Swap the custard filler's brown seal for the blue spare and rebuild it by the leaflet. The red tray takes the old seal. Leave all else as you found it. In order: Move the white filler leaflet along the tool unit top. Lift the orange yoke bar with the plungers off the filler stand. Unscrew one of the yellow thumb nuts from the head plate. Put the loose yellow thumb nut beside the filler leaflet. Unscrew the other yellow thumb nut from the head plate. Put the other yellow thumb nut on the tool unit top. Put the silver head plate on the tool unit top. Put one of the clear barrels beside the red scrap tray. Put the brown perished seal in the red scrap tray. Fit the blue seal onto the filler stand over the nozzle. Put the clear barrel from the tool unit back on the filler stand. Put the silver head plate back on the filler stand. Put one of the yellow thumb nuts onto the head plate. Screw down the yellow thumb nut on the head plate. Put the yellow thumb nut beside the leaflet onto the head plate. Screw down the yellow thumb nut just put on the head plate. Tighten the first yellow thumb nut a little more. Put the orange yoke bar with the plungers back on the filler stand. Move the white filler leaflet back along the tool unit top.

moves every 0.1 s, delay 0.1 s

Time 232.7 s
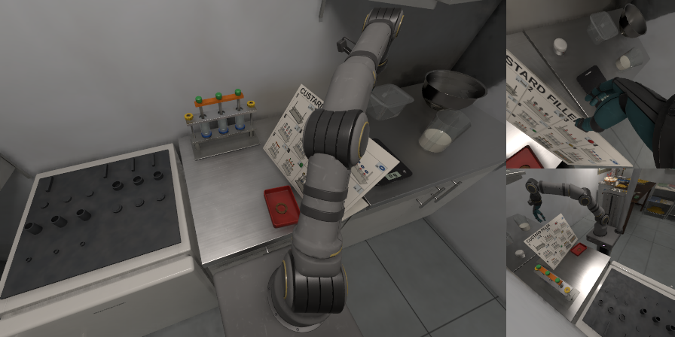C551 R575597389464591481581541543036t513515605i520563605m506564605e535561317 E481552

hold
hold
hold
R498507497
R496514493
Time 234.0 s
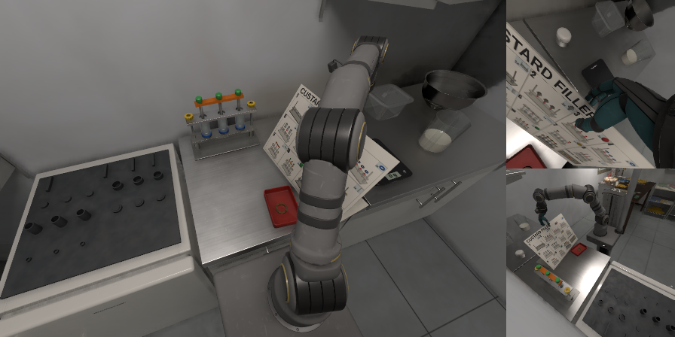C551 R571609385464591481581541542036t513515605i520563605m506564605e530557312 E481552

Rt500505500i500495500m500496500
Rt500505500m500495500
Rt500505500i500495500m500496500
Rt500505500i500495500m500496500
Rt500505500i500495500m500496500
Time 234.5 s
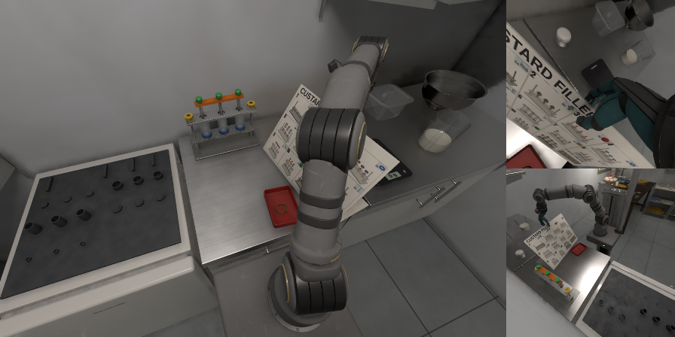C551 R571609385464591481581541542026t513520605i520558605m506559605e530557312 E481552

Rt500505500i500495500m500496500
Rt500505500i500495500m500496500
Rt500505500i500495500m500496500
Rt500505500i500495500m500496500
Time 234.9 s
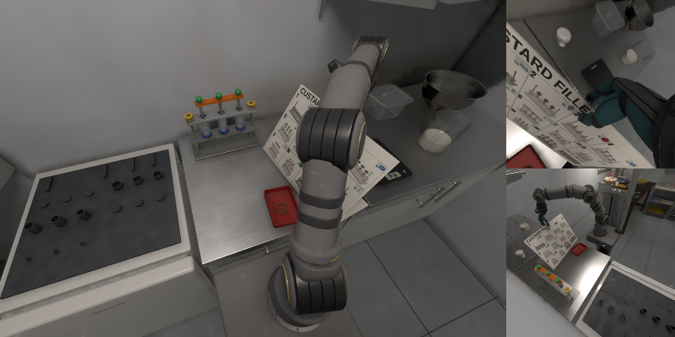C551 R571609385464591481581541542015t513526605i520552605m506554605e530557312 E481552

Rt500505500i500495500m500495500
Rt500505500i500495500m500495500
Rt500505500i500494500m500495500
Rt500503500m500495500
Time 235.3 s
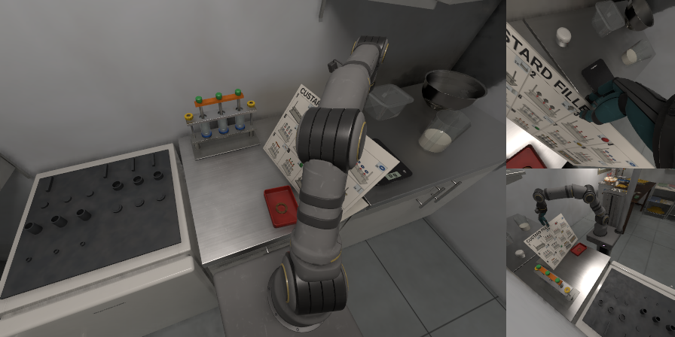C551 R571609385464591481581541542003t513531605i520546606m506548605e530557312 E481552

Rt500500499i500498499m500495500
Rt500504499i499496499m499500500
Rt501519493i497490496m499495496
Rt504532484i495484493m499489492
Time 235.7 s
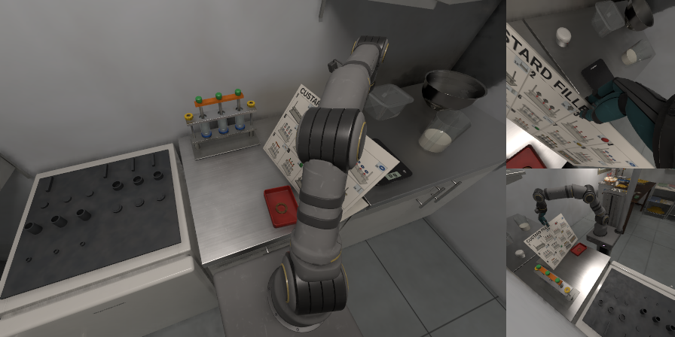C551 R571609385464591481581541542000t513532605i521544606m505545605e530557312 E481552

Rt506539475i493479489m499484489
hold
Rm498485491
Rt506536477
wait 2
R493496496
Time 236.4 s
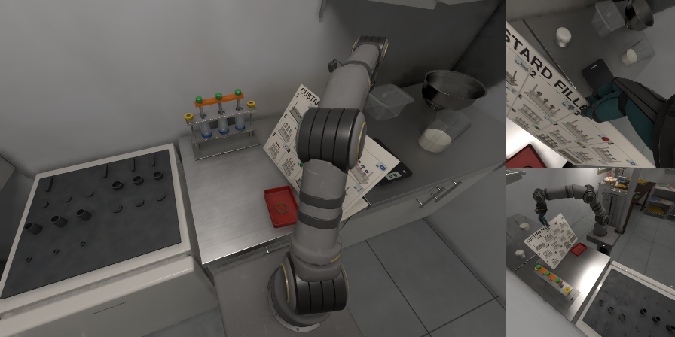C551 R571609385464591481581541542000t513535604i521544606m506544604e530557312 E481552

R486490492
R480480490
R479470489
R481460490500499500500
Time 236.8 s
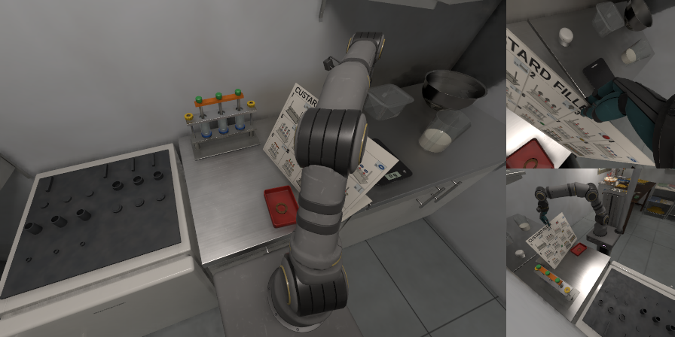C551 R565603382464591481581541542000t513535604i521543606m506544604e528554307 E481552

R482457490500498500500
R480464488500492500500
R477475485499486501500
R475487484499481501500
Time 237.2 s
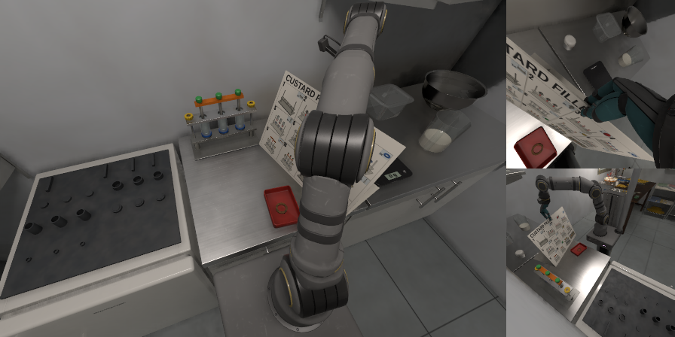C551 R557591378466592478577540549000t513534604i521543606m506544604e527550300 E481552

R475494486499478501500
R474498489500477500500
R474499491500477500500
R473499494500478500500
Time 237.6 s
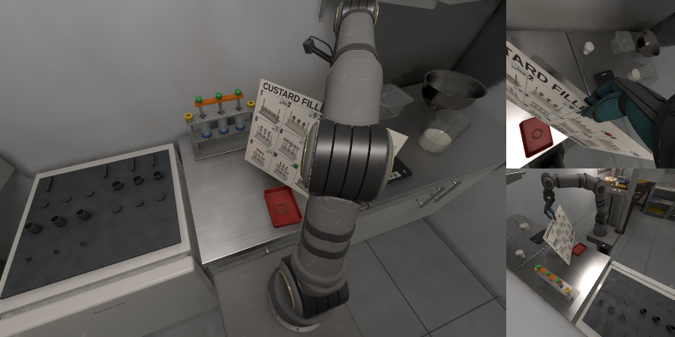C551 R548589373474592470560540569000t513534604i521543606m506544604e528548292 E481552

R472499497499478501500
R471499500499478501500
R470498503499477501500
R470498505500477500500
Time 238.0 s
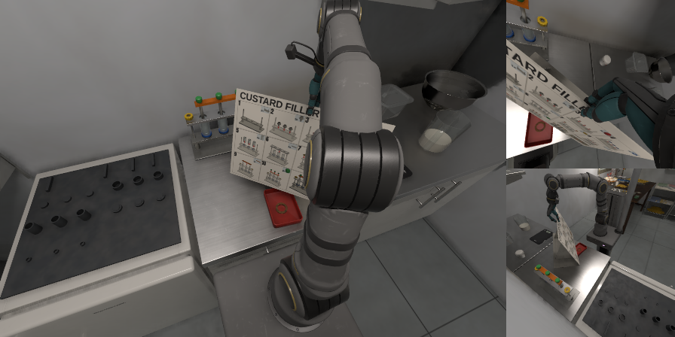C551 R538589372483591463538541583000t513534604i521543606m506544604e527547290 E481552

R469499508500478500500
R467499511500478501500
R466499513500478501500
R466499516500477501500
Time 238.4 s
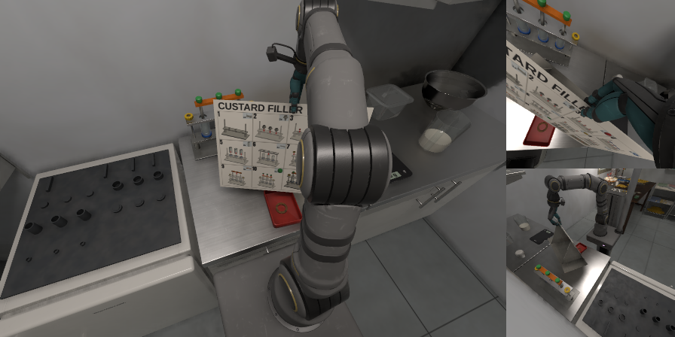C551 R526589375494591460513541590000t513534604i521543606m506544604e525548293 E481552

R466499518500478500500
R466499520500478500500
R466500521500480500500
R470500520500482501500
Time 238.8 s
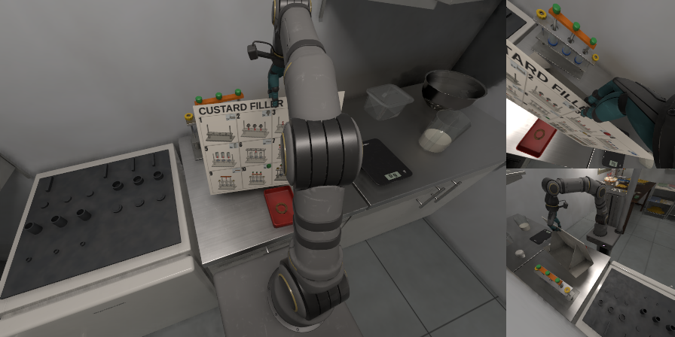C551 R514589382506591460488541590000t513534604i521543606m506544604e521552302 E481552

R474500518500485501500
R480499515500488501500
R486499511500491500500
R492499506t507537476i493479488
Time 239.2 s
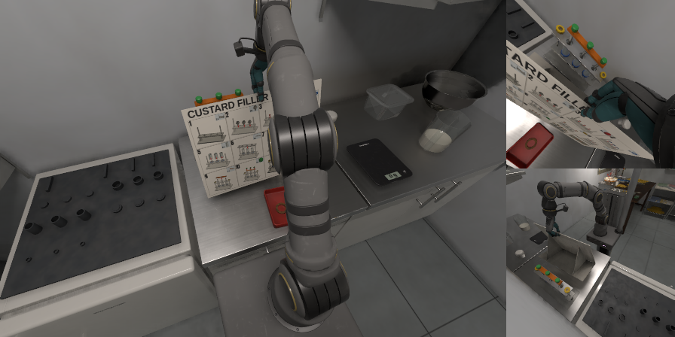C551 R507589388512591461474541587000t513534604i521543606m506544604e519555308 E481552

hold
hold
hold
R501500500499503500500
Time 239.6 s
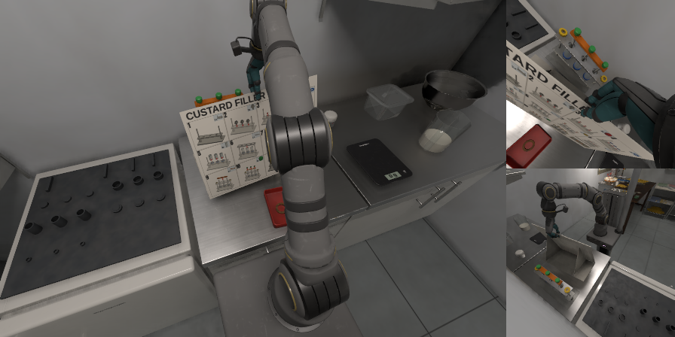C551 R505589389513591461472541587000t513534604i520543606m506544604e518557311 E481552

R501501500499506500500
R501506500500508500500
R501511500500508500500
R501518500
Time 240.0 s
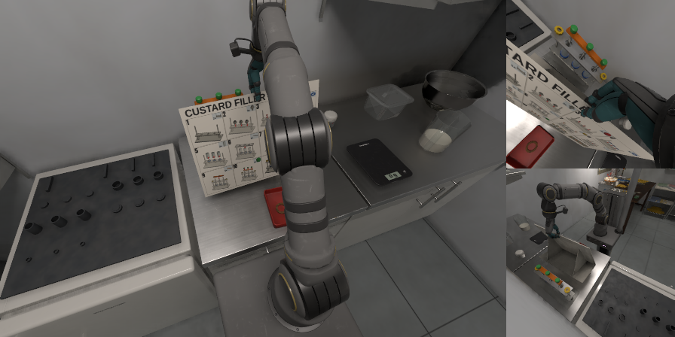C551 R505591389510591460479541589000t512534604i520543606m506544604e518556310 E481552

R501524500
R500527502
R499527505
R497522512
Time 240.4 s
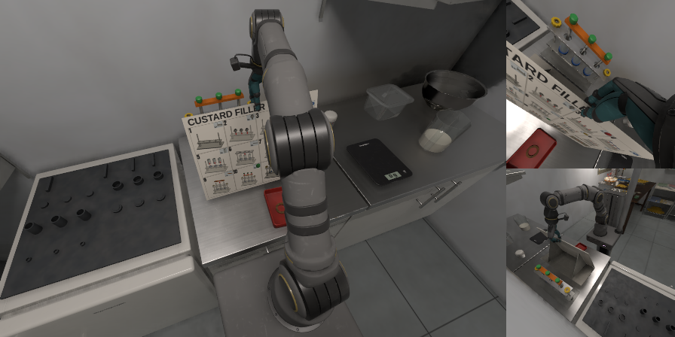C551 R505601390509591460481541589000t512534604i520543606m506544604e517556308 E481552

R495517518
R493513522
R492512522
R493511520
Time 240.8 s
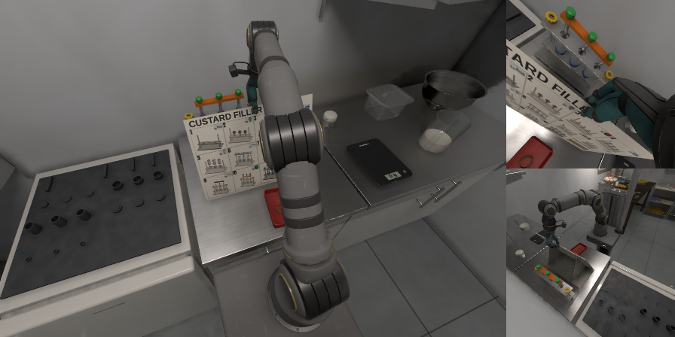C551 R503606397509591459481542589000t512535604i520543606m506544604e516561316 E481552

R495509517t505529484i495484492m498488494
R497505511t502511496i498494498m499496498
Rt500499500i500501500m499500500
R500500501t500499500m499501500
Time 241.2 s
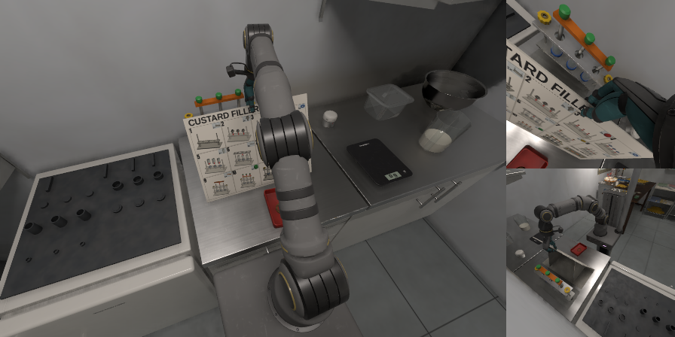C551 R501609401509591459481542589000t513534605i520544606m506546605e515566321 E481552

Rt500498499i500501499m500501499
Rt500498499i499502499m500502499
Rt500495500i500506500m500505500
Rt500490500i501513499m500513500
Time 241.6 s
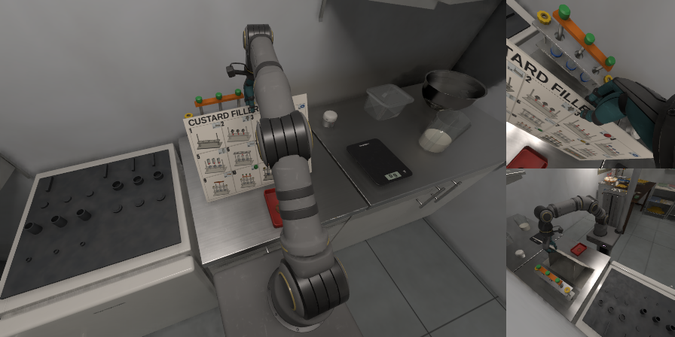C551 R501609401509591460481541589005t512531604i520547605m506549604e515566321 E481552

Rt500486500i500517499m499517500
Rt500487500i499514499m499513500
Ri499508500m499506500
Ri500502501m500501501
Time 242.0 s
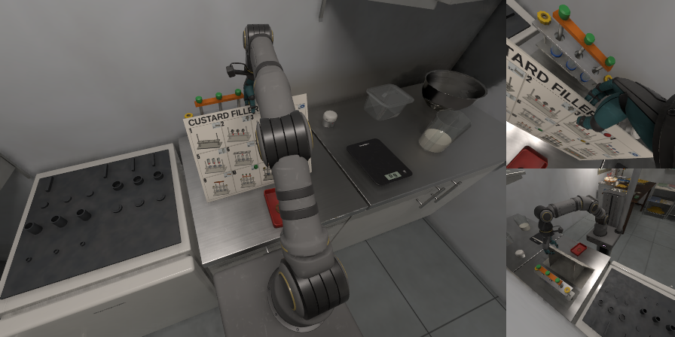C551 R501609401509591460481541589035t512517604i520564605m505564605e515566321 E481552

hold
hold
R500491503503500501500
R499482506506500502500
R499474506510500503500
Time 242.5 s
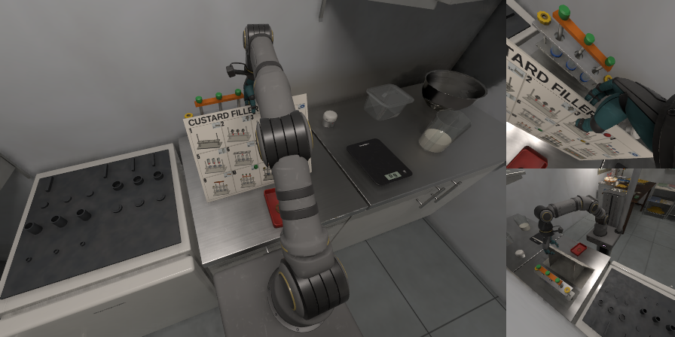C551 R501607402508592461480539590036t512515604i520564606m505564605e515565320 E481552

R500471504513500503500
R502471499515500503500
R503472493515500503500t501498500i500502500m500502500
R506474481515500503500t501492500i500508500m500508500
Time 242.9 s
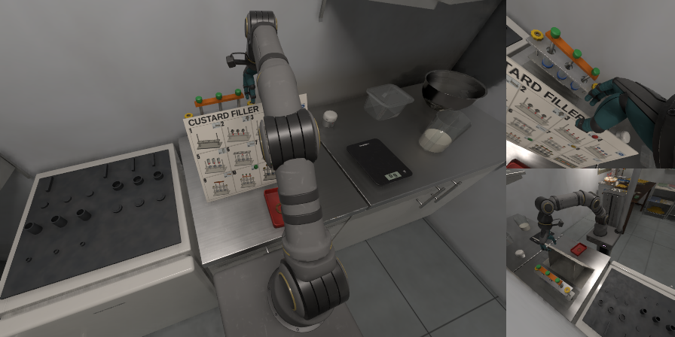C551 R501597403505597477479524595036t512515604i520563606m505564605e517558312 E481552

R510476471514500503500t500487500i500513500m500513500
R513480462512500503500t500483500i500517500m500516500
R514485460510500503500t500482499i500517499m500518499
R512490466507500502500t500486499m500514500
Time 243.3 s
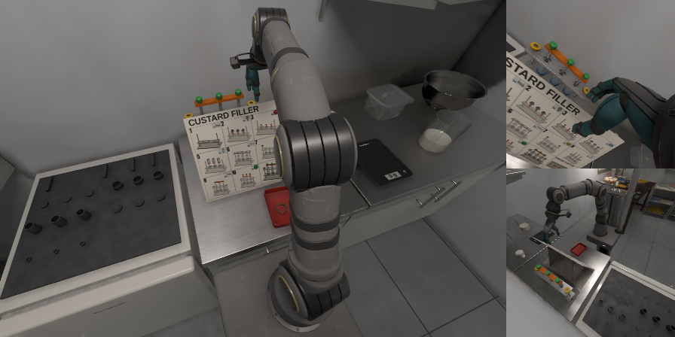C551 R504589393501600494479506598066t513501605i520579606m506579606e523548291 E481552

R509494475504500501500i500507499
R505497487m500503500
R502499495
hold
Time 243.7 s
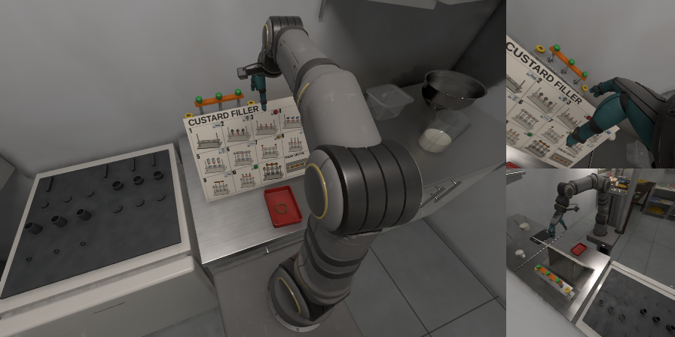C551 R507587385500600500479500598081t512490603i520589604m506590606e527546283 E481552

hold
hold
hold
hold
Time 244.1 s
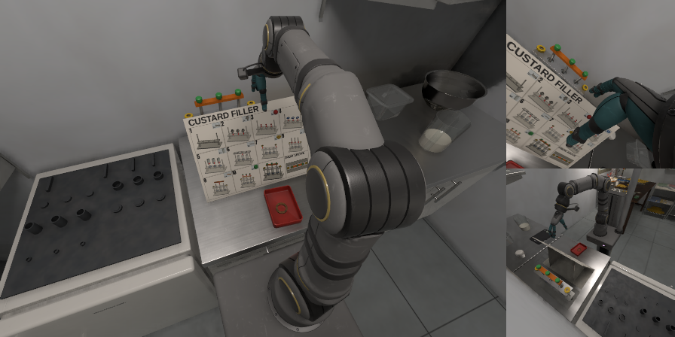C551 R507587385500600500479500598081t512490603i520588605m506590605e527546283 E481552

hold
hold
hold
hold
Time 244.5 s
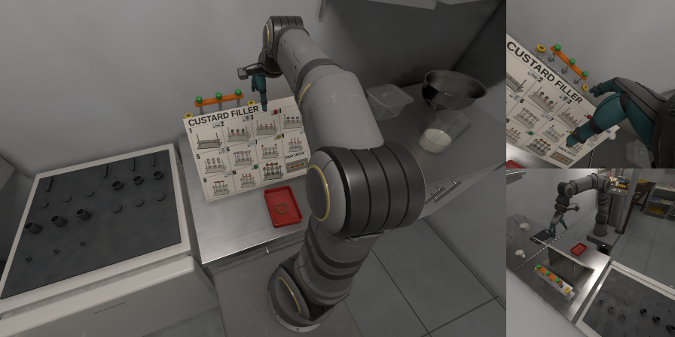C551 R507587385500600499479501598081t512490603i520588605m506590605e527546283 E481552

done
